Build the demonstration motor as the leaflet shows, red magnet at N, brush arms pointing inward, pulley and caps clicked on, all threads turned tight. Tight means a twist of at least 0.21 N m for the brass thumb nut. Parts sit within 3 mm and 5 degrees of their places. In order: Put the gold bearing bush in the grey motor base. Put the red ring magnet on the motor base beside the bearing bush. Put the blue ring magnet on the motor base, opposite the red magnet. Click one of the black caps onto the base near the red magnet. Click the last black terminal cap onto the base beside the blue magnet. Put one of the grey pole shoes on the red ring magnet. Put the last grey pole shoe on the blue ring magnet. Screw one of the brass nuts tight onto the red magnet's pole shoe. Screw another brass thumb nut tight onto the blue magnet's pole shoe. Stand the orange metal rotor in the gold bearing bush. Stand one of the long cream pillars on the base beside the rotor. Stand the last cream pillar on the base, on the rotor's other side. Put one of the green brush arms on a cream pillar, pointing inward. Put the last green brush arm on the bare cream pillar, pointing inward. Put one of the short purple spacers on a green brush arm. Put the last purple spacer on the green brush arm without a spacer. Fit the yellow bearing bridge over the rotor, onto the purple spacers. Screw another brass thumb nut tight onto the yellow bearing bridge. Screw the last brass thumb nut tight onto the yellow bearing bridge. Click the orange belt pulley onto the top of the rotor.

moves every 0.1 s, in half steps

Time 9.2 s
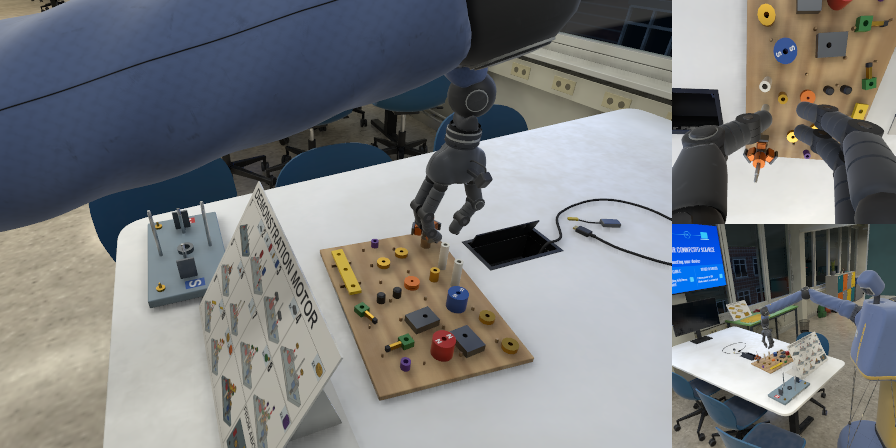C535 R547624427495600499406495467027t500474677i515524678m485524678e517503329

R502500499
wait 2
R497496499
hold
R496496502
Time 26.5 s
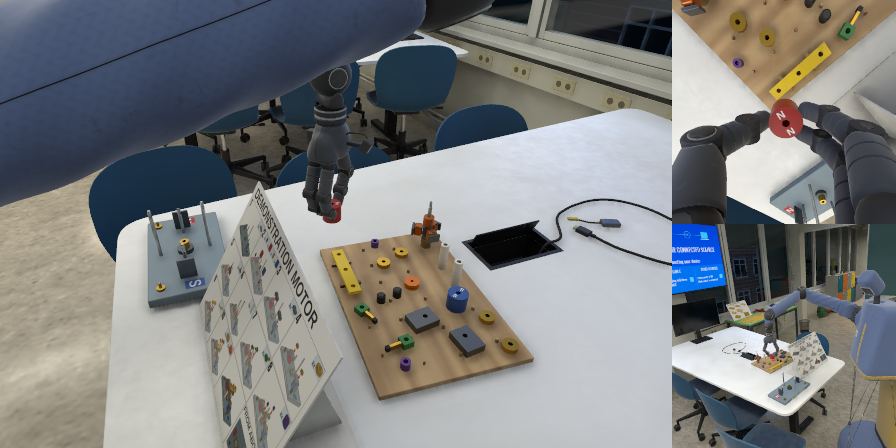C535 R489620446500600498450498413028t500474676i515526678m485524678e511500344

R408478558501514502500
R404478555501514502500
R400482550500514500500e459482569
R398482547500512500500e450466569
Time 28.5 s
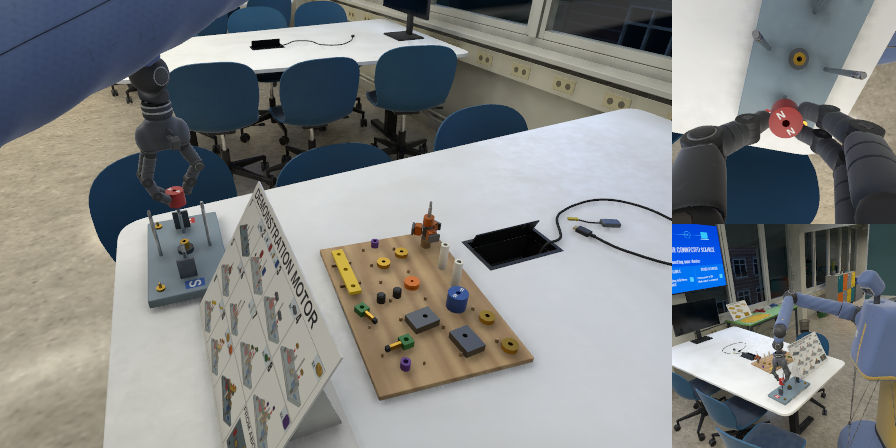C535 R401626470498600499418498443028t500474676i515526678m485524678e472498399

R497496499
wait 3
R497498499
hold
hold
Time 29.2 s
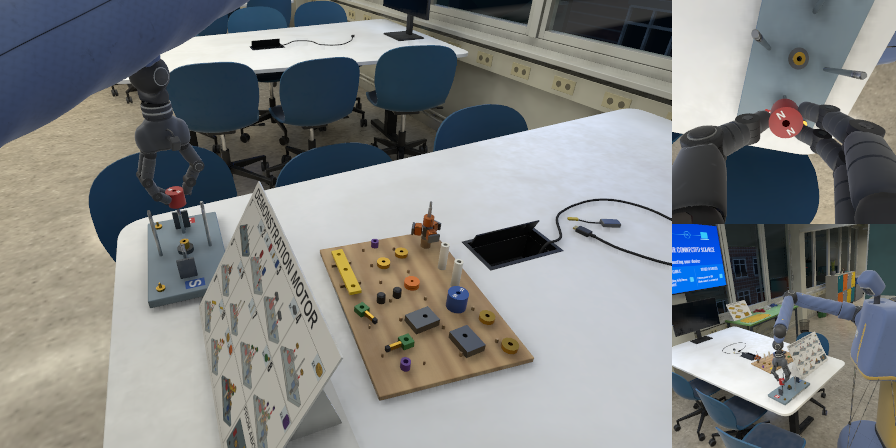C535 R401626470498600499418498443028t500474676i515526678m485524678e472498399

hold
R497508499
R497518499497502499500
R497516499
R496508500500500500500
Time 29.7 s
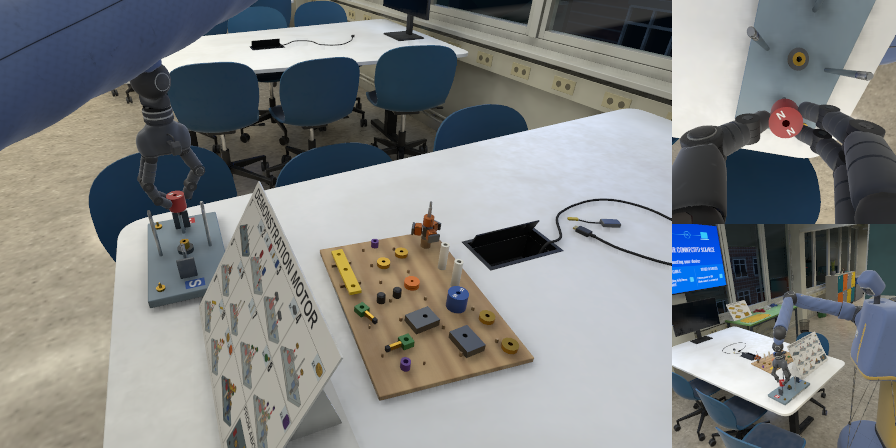C535 R401629470498600498417497444028t500474676i515526678m485524678e471501400

R497504499
R499504498
hold
hold
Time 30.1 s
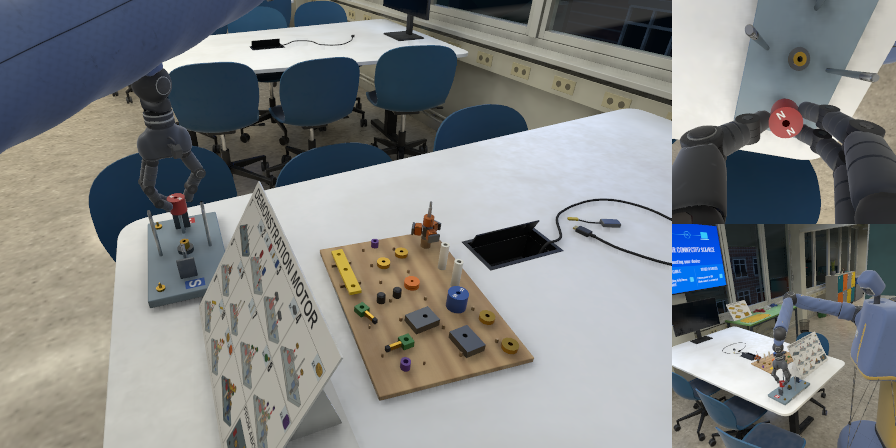C535 R401631470498600498417498444028t500474676i515526678m485524678e472502400

hold
R496508500
R496518500
R497518499
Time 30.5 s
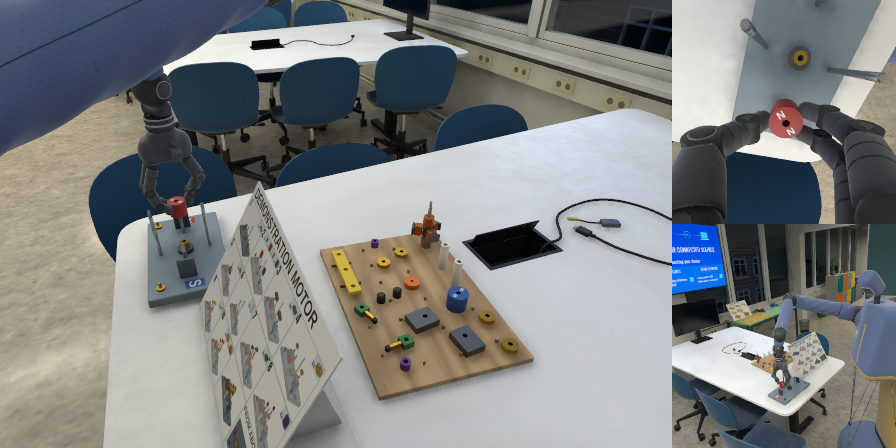C535 R400633470498600498417498444028t500474676i515526678m485524678e472503401

R497508499
hold
R497498497
hold
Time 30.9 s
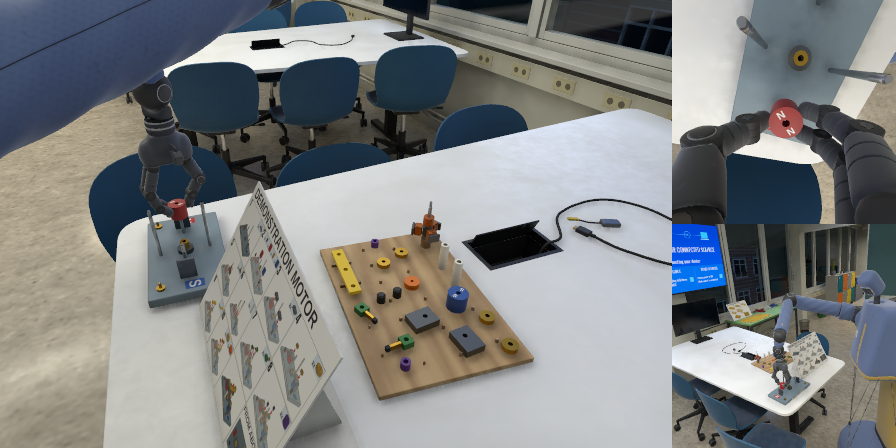C535 R400634470498600498417498444028t500474676i515526678m485524678e472504401

R500498500
hold
R497498503
R496498502
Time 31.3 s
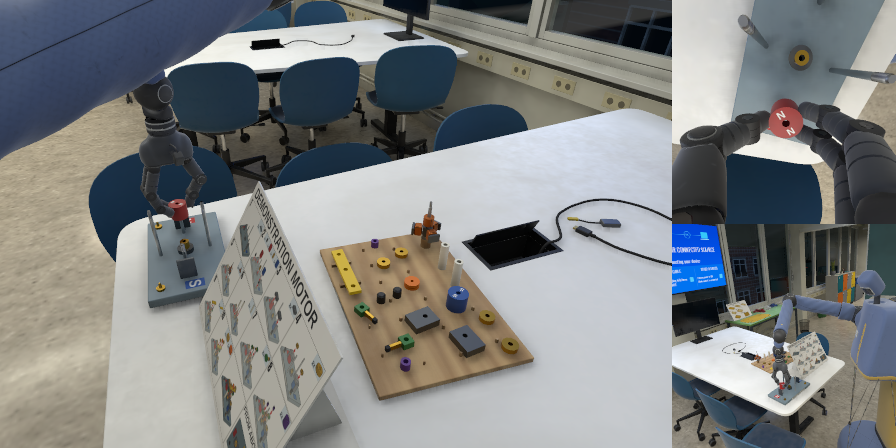C535 R400635470498600498417498444028t500474676i515526678m485524678e472504401

R497500499
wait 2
R497496499
Ri500485495
hold
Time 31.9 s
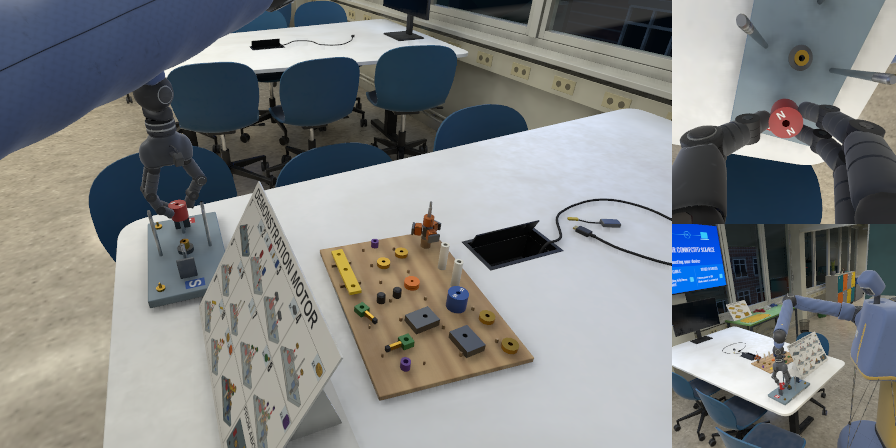C535 R400635470498600498417498444028t500474676i515526678m485524678e472505401

hold
R497510499
R497526499
R497540499e498528510
R497542499e498528510
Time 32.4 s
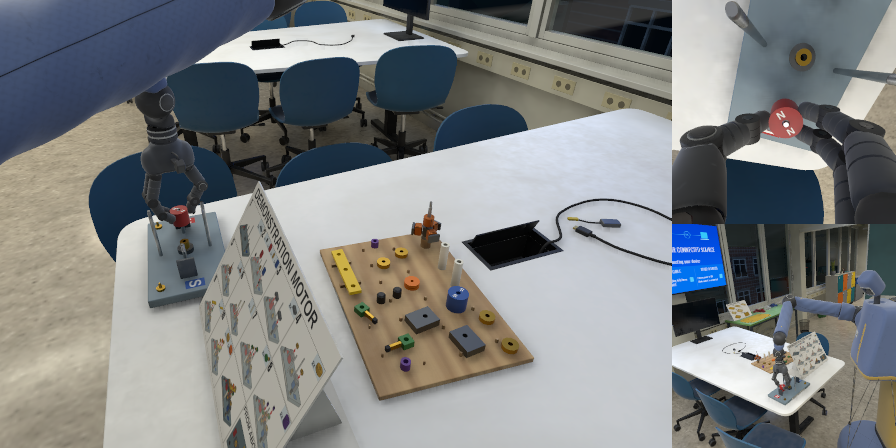C535 R400640470498600498417498444028t500474676i515526678m485524678e471508402

R497536499e498530510
R497528499t500511497i500489497m500492498e499522507
R497514499t500504499i500496499m500497499
R497504499t500499500i500501500m500501500
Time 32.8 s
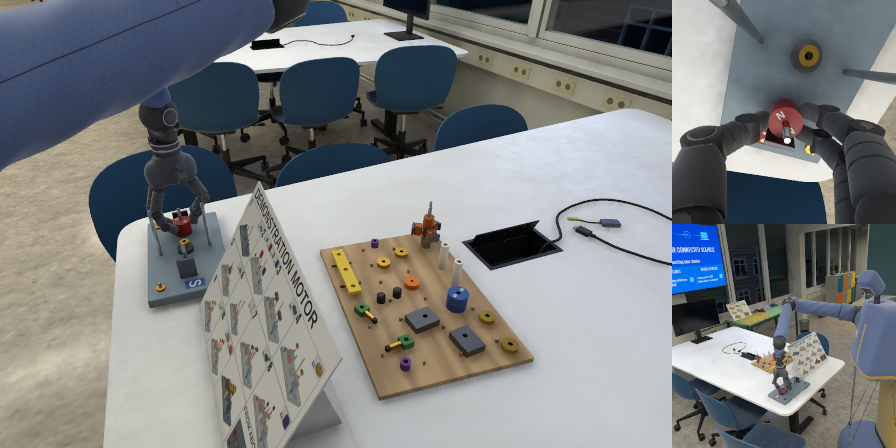C535 R400647470498600498417498444029t500474676i515526678m485524678e471512404

Rt500498500i500502500m500502500
Rt500497500i500503500m500503500
Rt500496500i500504500m500504500
Rt500491500i500508500m500510500
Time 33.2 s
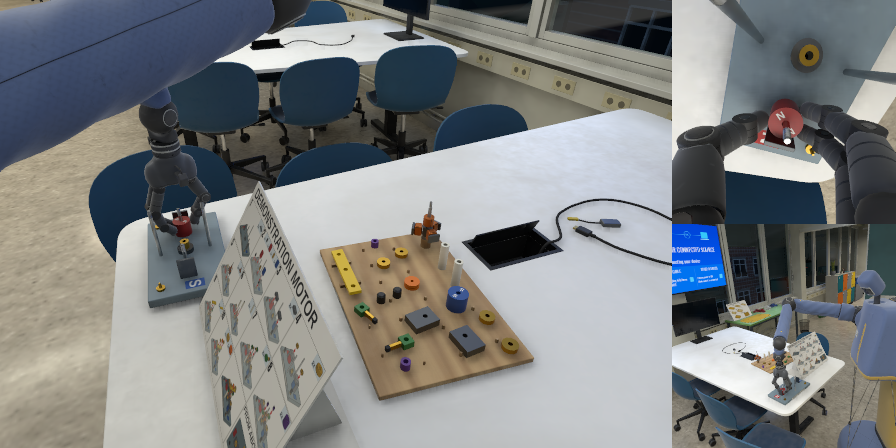C535 R400647470498600498417498444035t500470676i515529678m485527678e471512404

Rt500493500
hold
R497494499
R497480499
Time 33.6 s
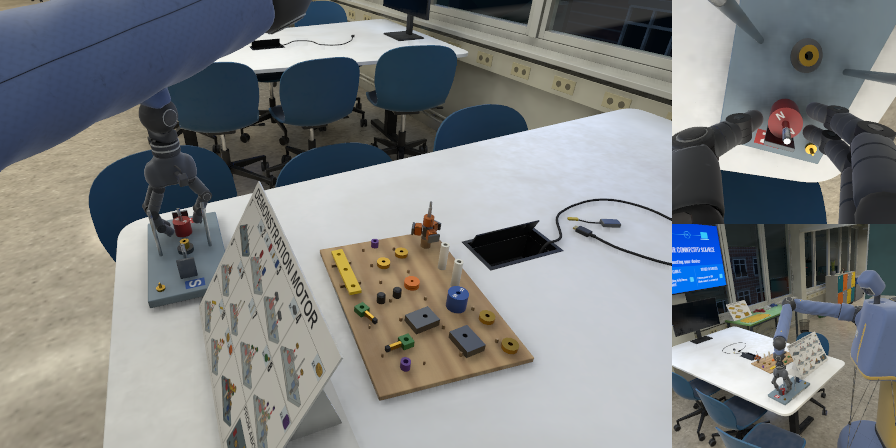C535 R400647470498600498417498444050t500463676i515536678m485535678e471512404

R497460499
R499436498
R502420499
R515408500e510444473
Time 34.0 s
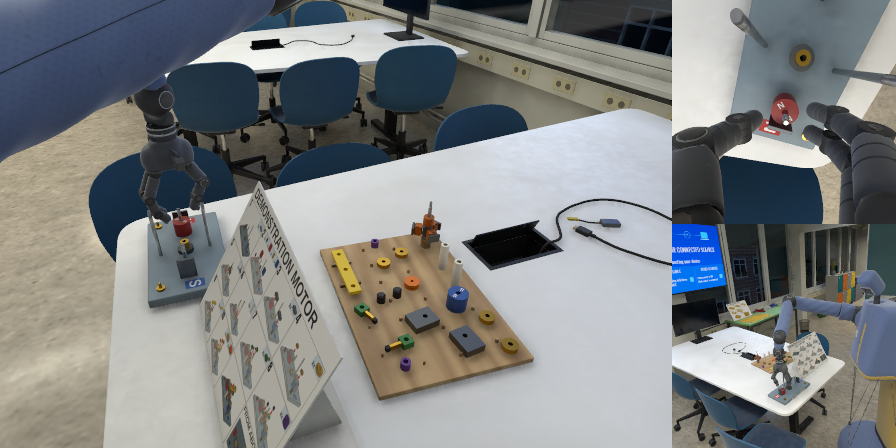C535 R401635470498600499417498444050t500463676i515536678m485536678e472505401

R532404498e516440464
R557412496e529448454
R581428494e539460447
R595446492e544470442
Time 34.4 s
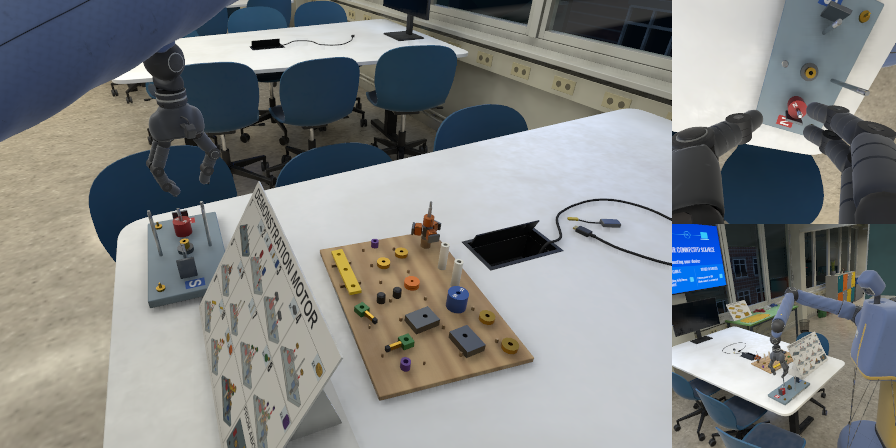C535 R412618469498600499417498444050t500463676i515536678m485536678e478493391

R601458489e544478442
R605468485e546486442
R604474481e544490442
R606482478e544496442
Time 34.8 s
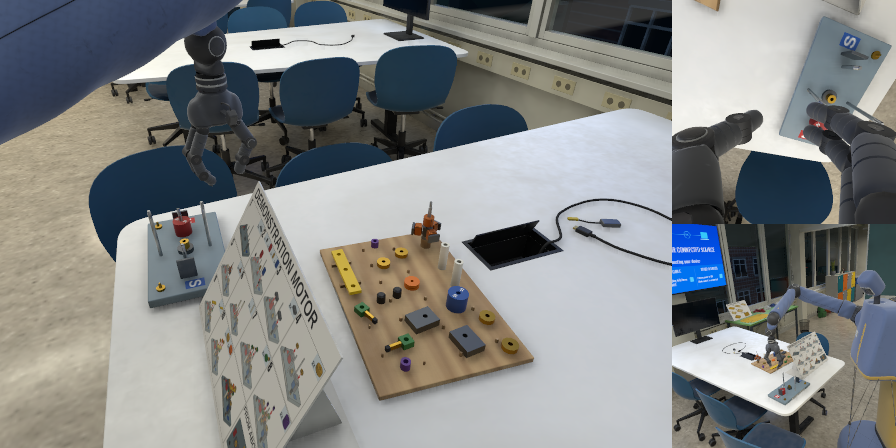C535 R434611466498600499417497444050t500463676i515536678m485536678e488489378

R606488476e542498443
R606490473e540500444
R605494469e539504445
R602498469e537506446
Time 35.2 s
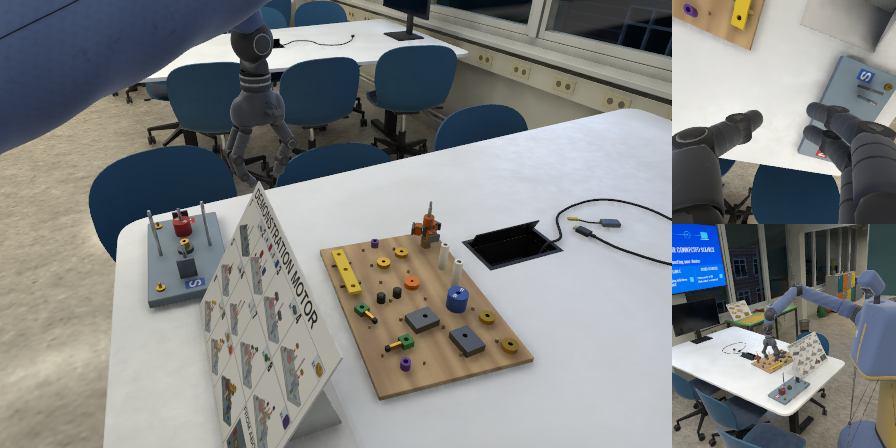C535 R457609461498600499417497444050t500463676i515536678m485536678e496488365

R605500465e536508444
R602500464e534508445
R602504460e532510446
R598504459
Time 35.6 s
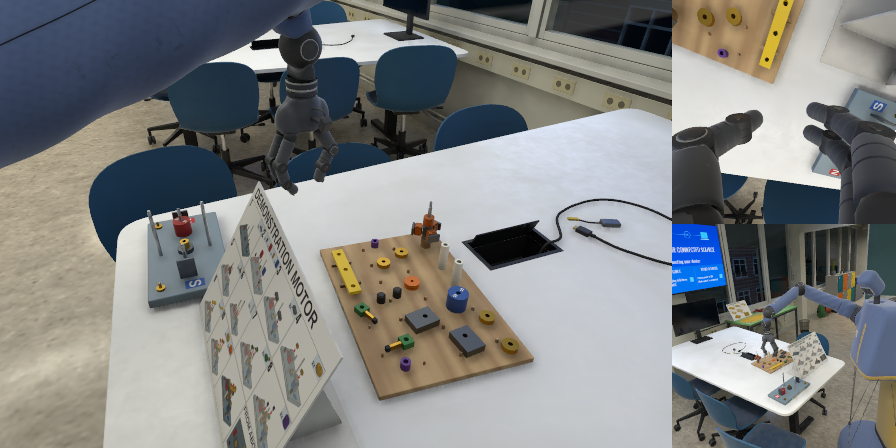C535 R479610453497600499417497444050t500463676i515536678m485536678e504489353

R599508457
R598510455
R597512453e526516451
R596514449e522512452
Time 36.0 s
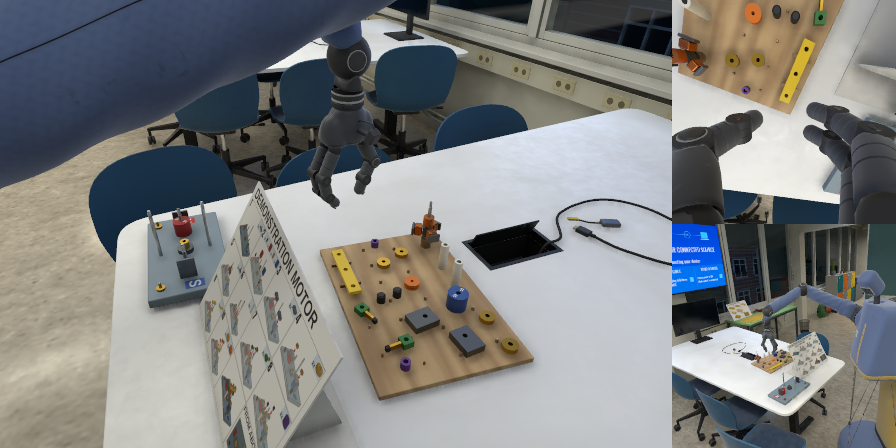C535 R500613444497600499417497444050t500463676i515536678m485536678e510492341

R595514448e522516452
R594518446e522520452
R591520445501500497500e520520453
R589522444
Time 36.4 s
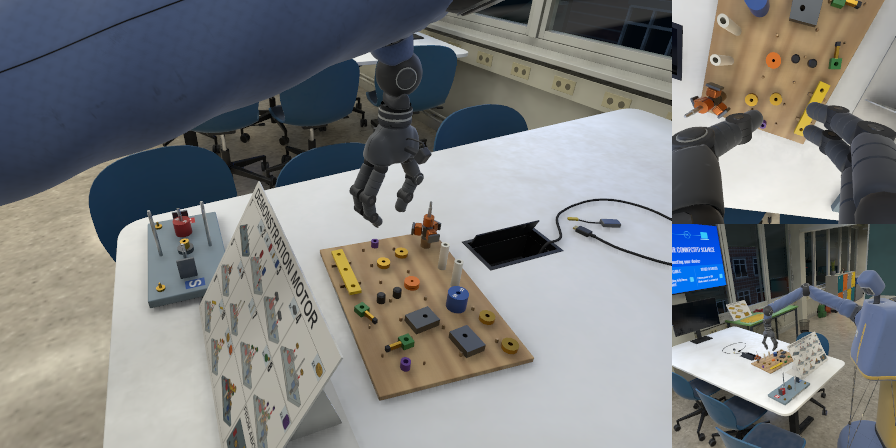C535 R521618433497600499417497444050t500463676i515536678m485536678e514495330

R587526440
R584530439
R582536438e524550456
R577542438e523554459
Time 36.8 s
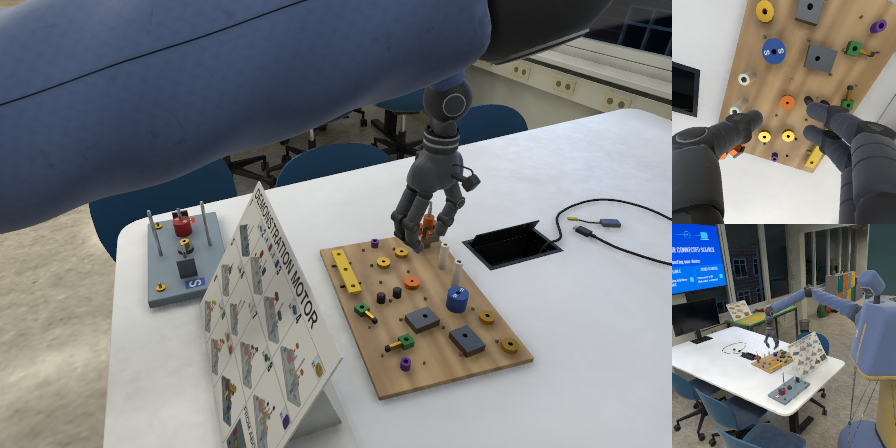C535 R539624420498600499417498444050t500463676i515536678m485536678e519502320

R571548439
R553550452
R538550463e514556483
R520546477e512554492
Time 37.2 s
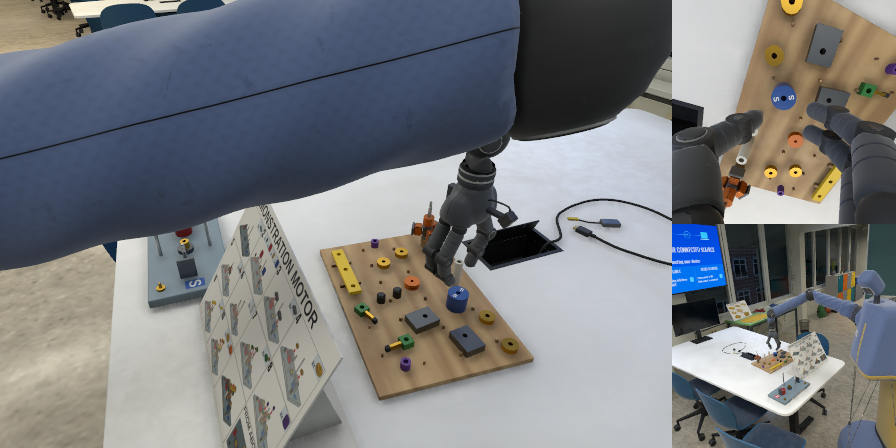C535 R551635410498600499418498443050t500463676i515536678m485536678e522511313

R509538487
R501518497
hold
hold
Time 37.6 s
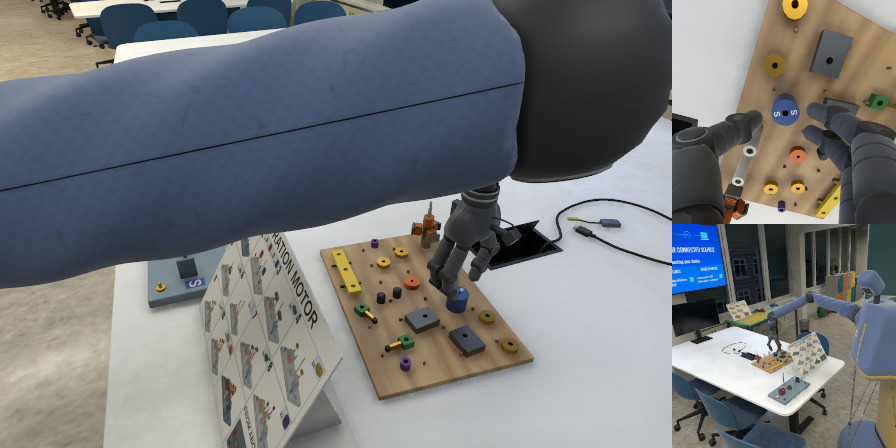C535 R553641408498600499417498444050t500463676i515536678m485536678e523515312

hold
hold
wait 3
R498494501
hold
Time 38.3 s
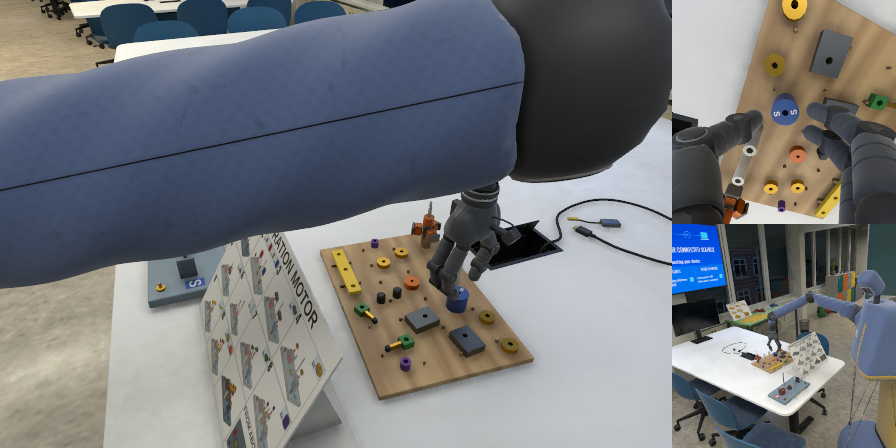C535 R553641408498600499417498444050t500463676i515536678m485536678e523515312

hold
hold
R497510497
R497522497
R497530497
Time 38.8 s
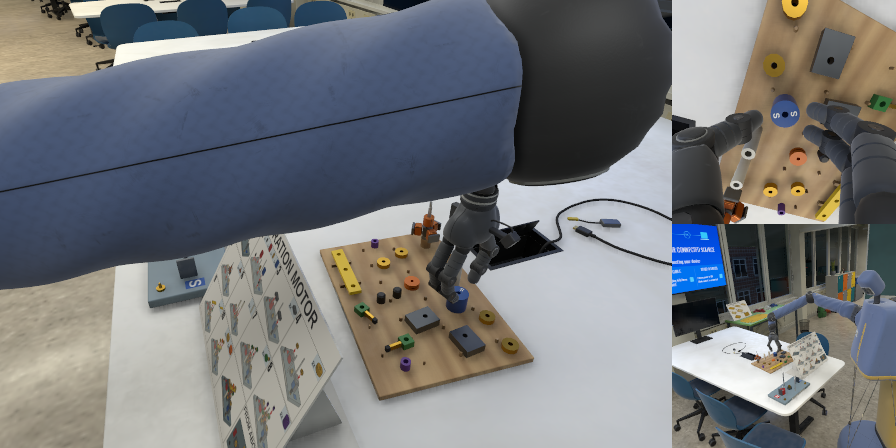C535 R553643408498600499417498444050t500463676i515536678m485536678e523516312

R497530499t500503500i500496500m500496500
R496526500t500511500i500488500m500488500
R497516499t500511500i500488500e503524505
R497504499t500511500i500489500m500489500e503528503
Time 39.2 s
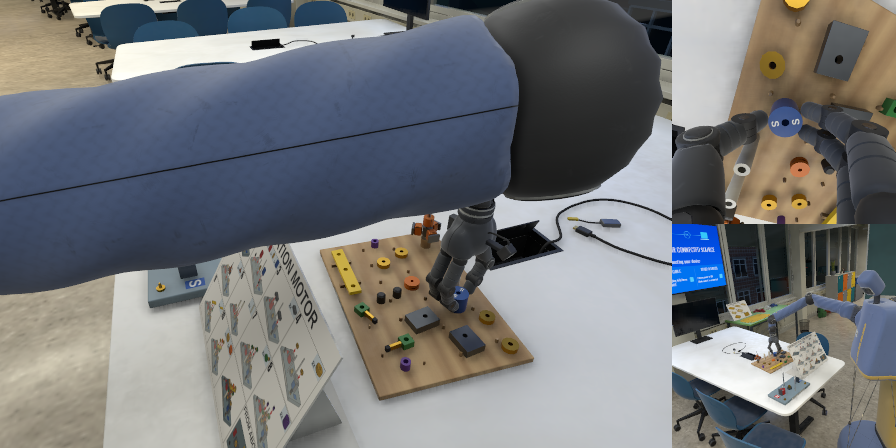C535 R553649408498600499417498444033t500471676i515527678m485527678e523520313

Rt500503499i500497499m500497499e503522501
R497498499t500508497i500495498m500494498
Rt500515494i500491496m500489496
Rt500511497i500494498m500493498
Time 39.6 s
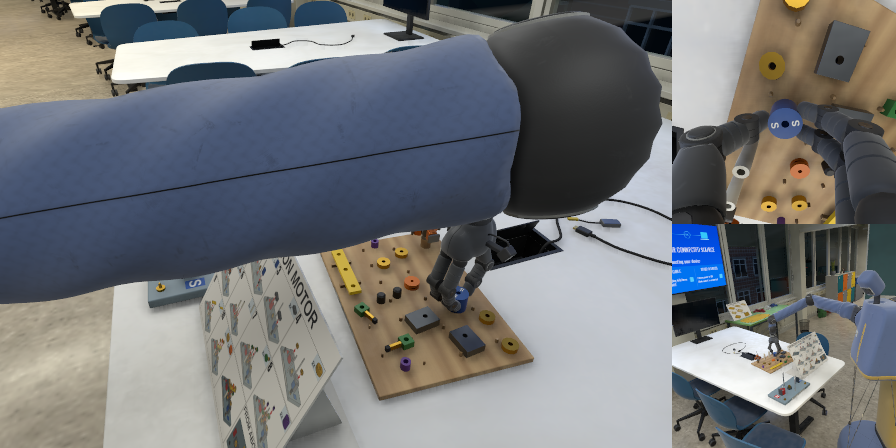C535 R553650408498600499417498444029t500473676i515524677m485525678e524522312

Rt500511497i500493498m500491498
R497494499
R497486499
R497474499
R495456503t500512496i500492498m500490497
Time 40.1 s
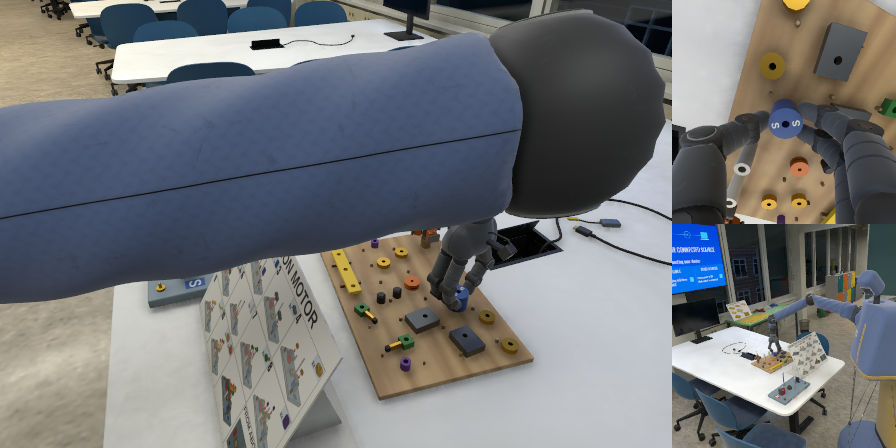C535 R553648408498600499417498444029t500473676i515524678m485526678e524521312

R491444509500502500500
R481430522500506500500
R469424534500508500500t500513495i500491497m500488496
R452424553500510500500t500515495i500490497m500487496
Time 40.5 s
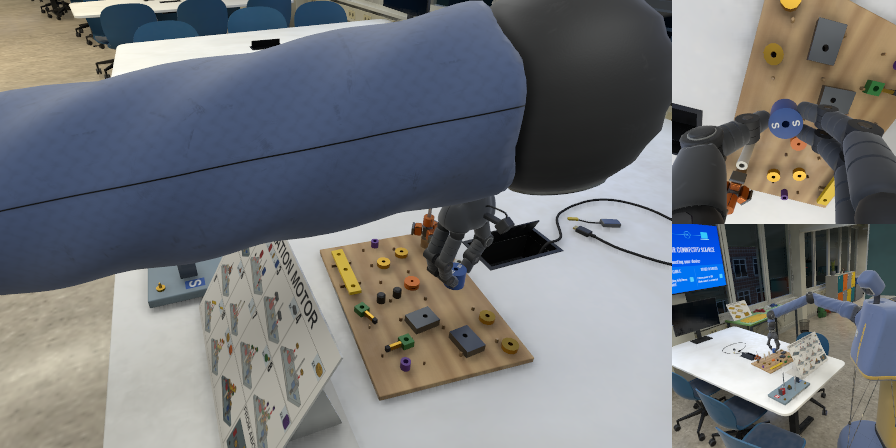C535 R549635412499600500415499447029t500474676i515524678m485526678e523516312

R438434561498510501500i500489497
R426442569498510501500t500515495e485476559
R420450570500510500500e483472563
R415460568500510500500e477460565
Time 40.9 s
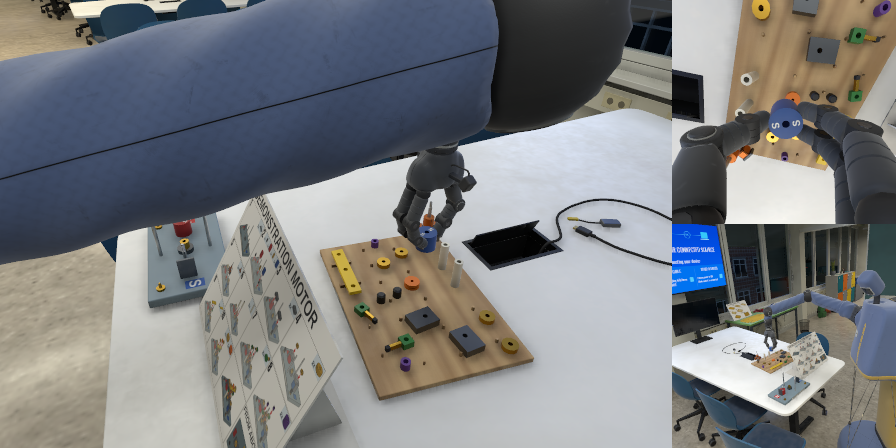C535 R536623426499600499412498453028t500474676i515524678m485525678e520510323

R410468563500510500500e476462564
R404474559500510500500e480480558
R400480555501510502500e483492554
R396484548501510502500
